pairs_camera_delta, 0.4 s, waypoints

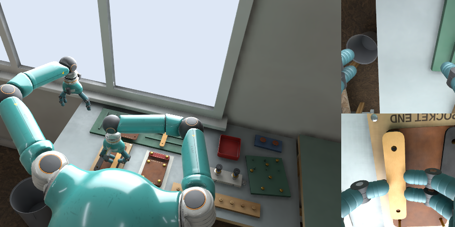R -237 206 1341, -7 70 71, -97 -22 13, 16, tips 0 -19 129, 12 14 131, -12 14 131. L -447 -42 1471, -7 69 72, 97 23 -12, 108, tips 0 64 145, 12 -62 147, -12 -62 147. Base. Camera 1158, 7 -70 -71

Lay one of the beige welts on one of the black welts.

R: position x=+1 y=+2 z=+2 rotation rx=+0.0 ry=-0.1 rz=+0.0 grip=-15 thumb thumb_x=+0 thumb_y=+4 thumb_z=-2 index index_x=+0 index_y=-3 index_z=-1 middle middle_x=+0 middle_y=-3 middle_z=-1 | L: position x=+0 y=+0 z=+0 thumb thumb_x=+0 thumb_y=-1 thumb_z=+0 index index_x=+0 index_y=+0 index_z=+0 middle middle_x=+0 middle_y=+0 middle_z=+0 | base forward=+0 left=+0 turn_left=+0.0
